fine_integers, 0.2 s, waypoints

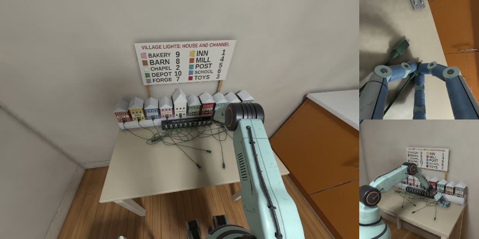R 572 -324 818, 3 -82 -58, -80 -36 47, 7, tips 0 -13 146, 6 4 143, -11 8 146. Base. Camera 54 198 1503, 69 -10 -71, -14 -99 0
57186,-32416,81795,20099,-9951,5501,689,0,-1338,14551,650,391,14267,-1098,762,14589,0,0,0

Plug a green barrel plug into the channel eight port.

57208,-32268,82645,20100,-9950,5501,0,0,-867,14334,711,414,14279,-867,71,14367,16,-1,0
